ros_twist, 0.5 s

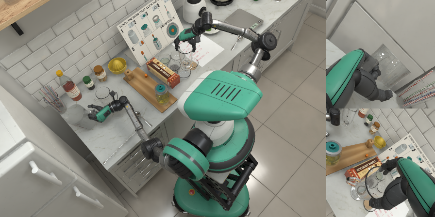R 397 -301 1191, 0 0 -100, 94 34 0, 73, tips 15 5 125, 24 94 126, 6 93 125, -10 43 56, -22 42 50. L 694 259 1016, 90 42 -12, 42 -91 -5, 15, tips 15 -5 125, 20 -34 75, 5 -36 70, -9 -31 65, -17 -26 71. Base. Camera -217 461 2229, 40 -33 -85, -78 -62 -12

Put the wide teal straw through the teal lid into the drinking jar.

right_twist: {linear: {x: 0.000, y: 0.000, z: 0.000}, angular: {x: 0.00, y: 0.00, z: 0.00}}
right_gripper: {position: 0.059}
right_thumb: {thumb_x: 0.000, thumb_y: 0.000, thumb_z: 0.000}
right_index: {index_x: 0.000, index_y: 0.000, index_z: 0.000}
right_middle: {middle_x: 0.000, middle_y: 0.000, middle_z: 0.000}
right_ring: {ring_x: 0.000, ring_y: 0.000, ring_z: 0.000}
right_little: {little_x: 0.000, little_y: 0.000, little_z: 0.000}
left_twist: {linear: {x: -0.008, y: 0.002, z: 0.029}, angular: {x: 0.00, y: 0.00, z: 0.00}}
left_gripper: {position: 0.015}
left_thumb: {thumb_x: 0.000, thumb_y: 0.000, thumb_z: 0.000}
left_index: {index_x: 0.000, index_y: 0.001, index_z: -0.002}
left_middle: {middle_x: 0.000, middle_y: 0.000, middle_z: 0.000}
left_ring: {ring_x: 0.000, ring_y: 0.000, ring_z: 0.000}
left_little: {little_x: 0.002, little_y: 0.000, little_z: -0.001}
cmd_vel: {linear: {x: 0.000, y: 0.000}, angular: {z: 0.000}}
